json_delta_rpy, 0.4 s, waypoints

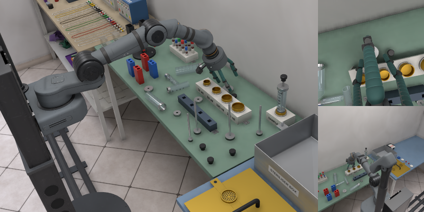R 825 -99 52, 40 -1 -92, 45 -87 20, 87. Base. Camera -51 -1293 1069, 31 73 -60, 87 -48 -13

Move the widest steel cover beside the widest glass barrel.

{"arm": {"position": {"x": 9.9, "y": -1.0, "z": -24.5}, "rotation": {"roll": 0.0, "pitch": 0.0, "yaw": -0.1}}}
